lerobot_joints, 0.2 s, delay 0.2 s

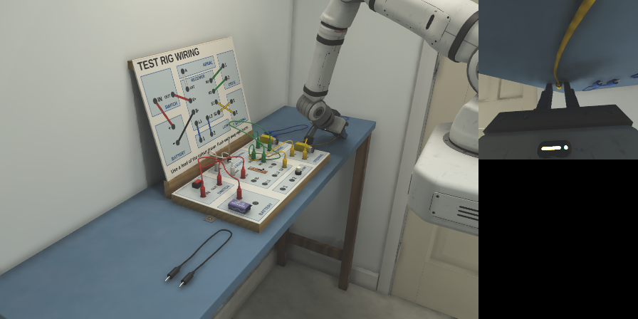R joints 23 64 101 -86 52 -18, 475 -369 835, -21 -76 -61, 96 -27 0, 22. Torso joints 613. Base. Camera 91 908 1346, 48 -77 -43, -85 -53 0
{"j1.pos": 23.3, "j2.pos": 64.4, "j3.pos": 101.4, "j4.pos": -86.3, "j5.pos": 51.7, "j6.pos": -17.8, "grip.pos": 20, "t1.pos": 612.9, "forward.pos": 0.0, "left.pos": 0.0, "turn_left.pos": 0.0}

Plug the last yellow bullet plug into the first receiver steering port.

{"j1.pos": 23.3, "j2.pos": 64.6, "j3.pos": 101.3, "j4.pos": -86.4, "j5.pos": 51.6, "j6.pos": -17.7, "grip.pos": 0, "t1.pos": 612.5, "forward.pos": 0.2, "left.pos": 0.0, "turn_left.pos": 0.0}
